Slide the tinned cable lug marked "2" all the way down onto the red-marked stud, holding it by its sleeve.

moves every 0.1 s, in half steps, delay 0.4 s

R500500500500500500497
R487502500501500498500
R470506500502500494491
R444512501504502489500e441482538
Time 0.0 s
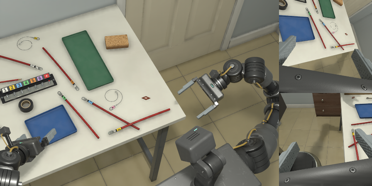C556 R568851477423539450441485579110e668866498 L434839435527554579590457499110e419834327

R422520503506504485492e423470546
R406524501507504481500e406458550
R395530501508504479492e398444549
R392532502508504478500e398430543
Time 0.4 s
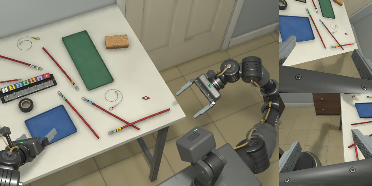C556 R564852477424541450441485579101e665866500 L435839435527554579590457499110e419834327

R394536503509506476490e389434535
R396540504512508474500e385430527
R396546504512508473488e380430519
R399550503514508469500e378420508
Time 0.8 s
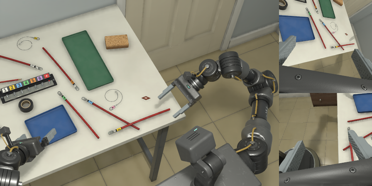C556 R545857477429553454440490580085e647858510 L434839435527554579590457499110e419834327

R401556503514508467488e369426496
R411562505516510468500e375434485
R419568504517512466489e377436475
R434572505520512465500e382436467
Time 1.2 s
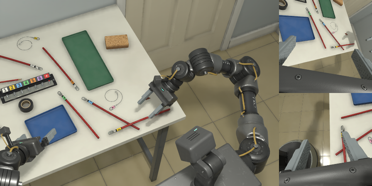C556 R524866478439568460442495581063e625845515 L435839435527554579590457499110e419834327

R449574506519512467500e389444459
R466572506518512468500e408464461
R479566505517510472500e420472462
R492554504512508479500e441484469
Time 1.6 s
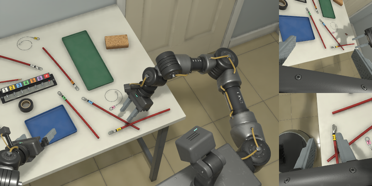C556 R507878479455585472447500585040e600831513 L434839435527554579590457499110e419834327

R499538504510506485500e463492480
R501522503505504491500e479498488
hold
hold
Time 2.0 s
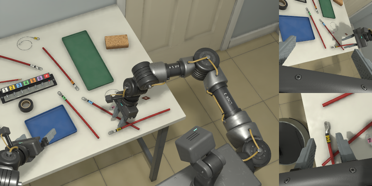C556 R501892480472595485453500588040e581823506 L434839435527554579590457499110e419834327

hold
R507506494507500503497
R511512489514498507491
R514520486521498512500
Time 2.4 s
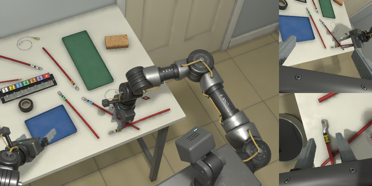C556 R501896480477597488455500589040e575822503 L434839435527554579590457499110e419834327

R512524490527498514494
R511528493530498516500
R505528498532498516494
R500530504531498514500
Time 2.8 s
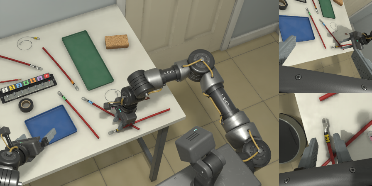C556 R502898479474596494454493589031e576822503 L434839435527554579590457499110e419834327

R496530509529498513500
R496530511519500507500
R498530512507500503500
R496522509
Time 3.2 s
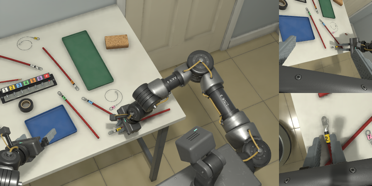C556 R503903478464592514455470584019e576823503 L434839435527554579590457499110e419834327

R498514506
R499506502
hold
R500502500500500500481
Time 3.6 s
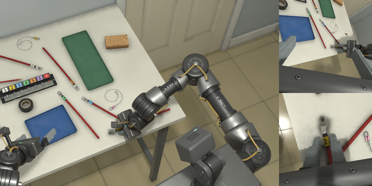C556 R503909480460589523456459580019e573827502 L434839435527554579590457499110e419834327

hold
hold
hold
hold
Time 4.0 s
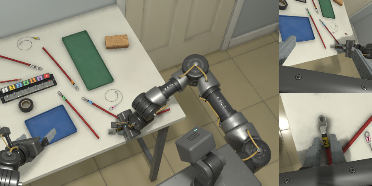C556 R502910480460589523456459580019e573829502 L434839435527554579590457499110e419834327

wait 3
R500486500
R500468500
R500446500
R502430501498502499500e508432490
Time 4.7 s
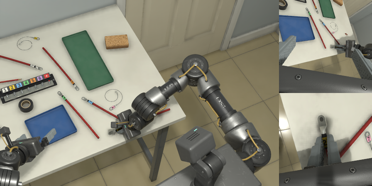C556 R502910480460589523456459580009e573829502 L434839435527554579590457499110e419834327

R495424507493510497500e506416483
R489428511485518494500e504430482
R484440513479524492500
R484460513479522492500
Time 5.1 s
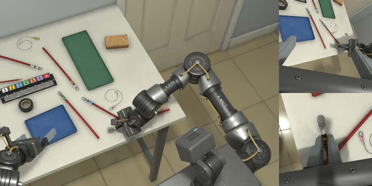C556 R502903480460589523456459580011e573825502 L434839435527554579590457499110e419834327

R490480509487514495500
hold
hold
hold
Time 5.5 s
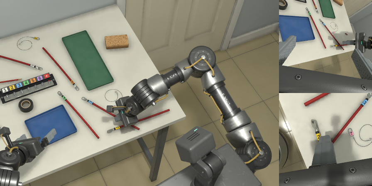C556 R501891482465592519464468588000e575811499 L434839435527554579590457499110e419834327

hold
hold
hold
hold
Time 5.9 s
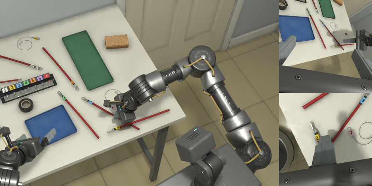C556 R499888483468593516469474591000e574810499 L434839435527554579590457499110e419834327

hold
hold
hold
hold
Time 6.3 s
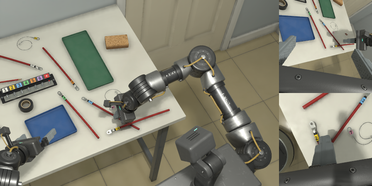C556 R499888483468593516469474591000e574810499 L434839435527554579590457499110e419834327

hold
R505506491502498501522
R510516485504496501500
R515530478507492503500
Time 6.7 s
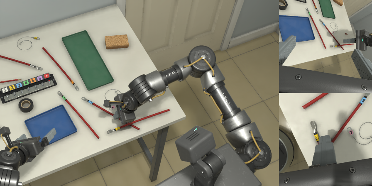C556 R499888483468593516469474591000e574810499 L434839435527554579590457499110e419834327

R515540476509490504508
R511552481513488505500
R505556493515486506495
R500560504513488505500
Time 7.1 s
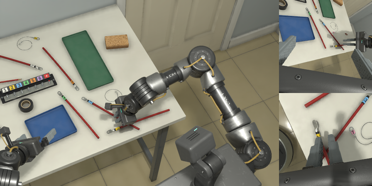C556 R500890481467593517467472590019e574811499 L434839435527554579590457499110e419834327

R497556514509492504500
R494548515
R495536513
R497520507
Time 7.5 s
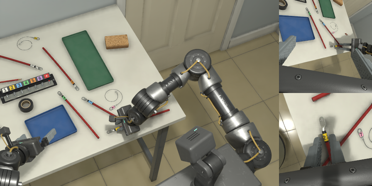C556 R502901478462590522461463584017e572817499 L434839435527554579590457499110e419834327

R499512504
hold
hold
hold
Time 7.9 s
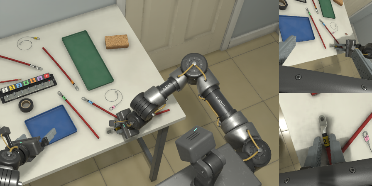C556 R501910481461589524459460582017e571824501 L434839435527554579590457499110e419834327

R499502502500500500483
hold
hold
hold
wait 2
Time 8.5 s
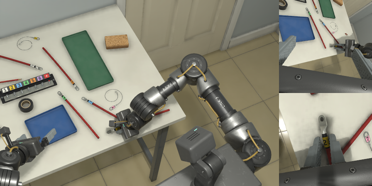C556 R501910481461589524459460582017e571826501 L434839435527554579590457499110e419834327

hold
hold
R500496500
R500492500
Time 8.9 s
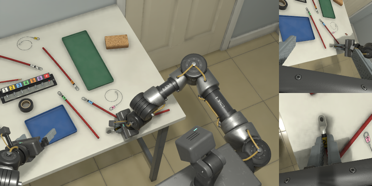C556 R501910481461589524459460582009e571826501 L434839435527554579590457499110e419834327

R501484498
R502476501
R500462500
R500452500
R497442503497502497500
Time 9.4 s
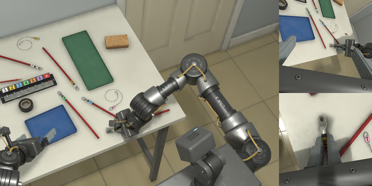C556 R501910481461589524459460582009e571825501 L434839435527554579590457499110e419834327

R493438508491508495500
R484440515483516494500
R478450519478522492500
R475458522475526493500
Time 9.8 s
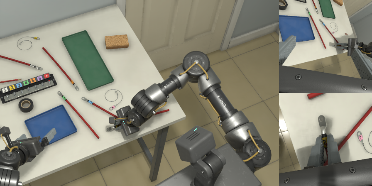C556 R501903481461589524459460582009e572820501 L434839435527554579590457499110e419834327

R473466520475526493500e488484487
R478476518479522494500e490478486
R482482515484516496500e492478486
R491492507492508499500e496486492
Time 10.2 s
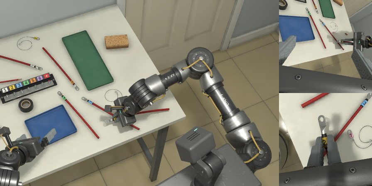C556 R498892484466592518466470589009e573813499 L434839435527554579590457499110e419834327

R497496503e500492496
hold
hold
hold
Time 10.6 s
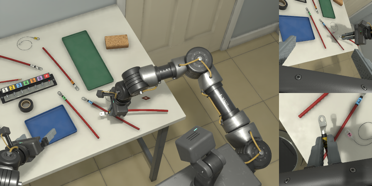C556 R494886487472596508479486597009e571810497 L434839435527554579590457499110e419834327

hold
hold
hold
hold
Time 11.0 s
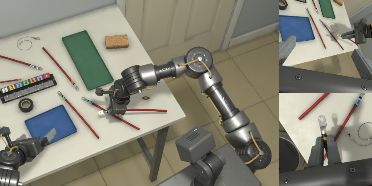C556 R493886488472596507480487597009e571809496 L434839435527554579590457499110e419834327

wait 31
B506500503
B519500508
B535500514
B548501519
B556501523
B561501525
L499500497 B558501523
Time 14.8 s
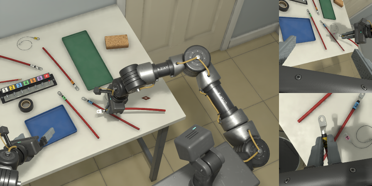C556 R490885490471596508479486597009e568809499 L432838436526554580590457500110e418834328

B554501523
R501498498 B543501519
L503498499 B529501512
L506496496
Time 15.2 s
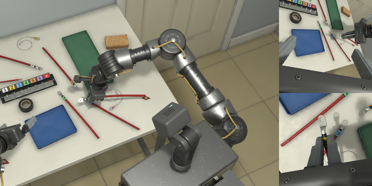C556 R471886502472596505474487596009e548809516 L416839446522554581590457505110e408834337

hold
hold
hold
hold
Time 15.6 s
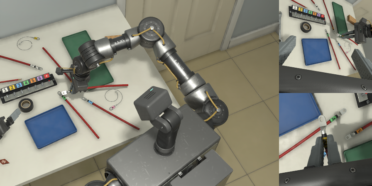C556 R452887512472596504468487594009e530809529 L401839452517555582590457510110e400834343

hold
hold
hold
hold
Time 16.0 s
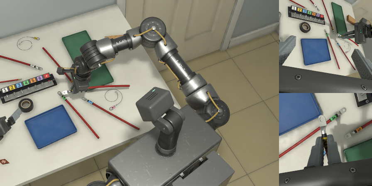C556 R453886512471596504469487594009e530809530 L402839452517554582590457510110e399834343

hold
hold
hold
R497498501498506499500
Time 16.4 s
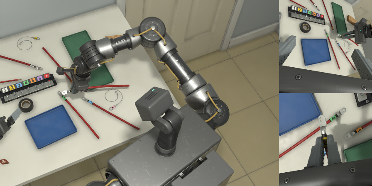C556 R453886512471596504469487594009e530809530 L402839452517554582590457510110e399834343

R490500505494512498500
R480500508489518496500
R475500510486522497500
R471500510482528497500
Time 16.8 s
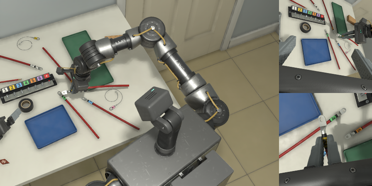C556 R453886512471596504469487594009e530809530 L402839452517554582590457510110e399834343

R468502511482532497500
R466504511481532499500
R463504512481532499500
R463504514480534501500
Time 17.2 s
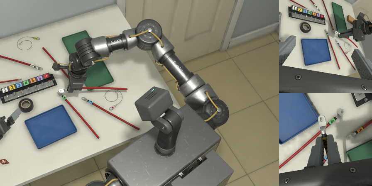C556 R449886513474596500481495598009e527810528 L402839452517554582590457510110e399834343

R463506512480534501500
R463508512480534503500
R463508512479532505500
R463510514481532506500
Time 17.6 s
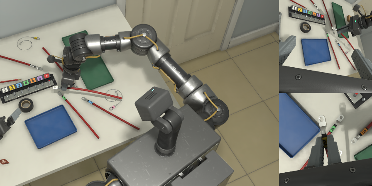C556 R442887516474596492504509600009e522814525 L402839452517554582590457510110e399834343

R463512514481532506500
R461514513482534508500
R463514514482534508500
R465516513484530509500
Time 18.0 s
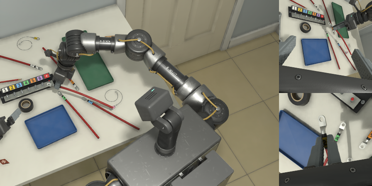C556 R435888518469594485526523594009e518820523 L402839452517554582590457510110e399834343

R470514512486526510500
R476512508491520507500
R485508507493514506500
R490504503
